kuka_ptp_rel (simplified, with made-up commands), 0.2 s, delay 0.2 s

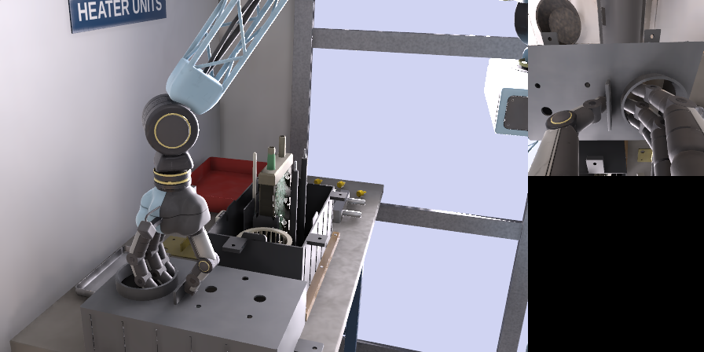R joints -41 62 -4 82 7 37 37, 662 471 146, -1 -1 -100, 100 -7 -1, 21, tips 0 -24 176, 30 32 178, 0 20 178, -30 34 178. Torso joints 657. Base. Camera 276 1221 651, 28 -89 -35, -95 -30 2

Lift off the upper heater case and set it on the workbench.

PTP_REL {A1 -0.01, A2 0.92, A3 0.05, A4 -0.49, A5 0.04, A6 -0.43, A7 0.03}
GRIP(6.6)
